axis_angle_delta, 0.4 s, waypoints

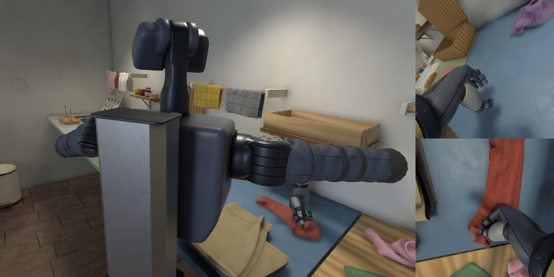R 359 -384 35, -75 -26 -61, 61 9 -79, 0, tips 14 42 124, 21 51 126, 2 48 126, -12 47 121, -28 49 109. L 509 253 97, 4 1 -100, -99 -11 -4, 38, tips 15 -20 124, 21 -73 125, 4 -73 125, -13 -74 121, -28 -76 109. Base. Camera -454 -217 556, 93 24 -27, 27 -96 5

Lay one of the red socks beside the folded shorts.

right position: 0.4 0.0 0.5; rotation: 0.29 -0.93 0.21 2.3; gripper: 2.5; thumb: 0.1 -2.7 0.1; index: 0.0 2.8 0.1; middle: 0.0 3.3 0.2; ring: -0.2 3.2 0.2; little: -0.2 3.4 0.2
left position: 0.0 0.0 0.0; gripper: 3.9; thumb: 0.0 0.0 0.0; index: 0.0 -0.1 0.0; middle: 0.0 0.0 0.0; ring: 0.0 0.0 0.0; little: 0.0 0.0 0.0
base: 0.0 0.0 0.0
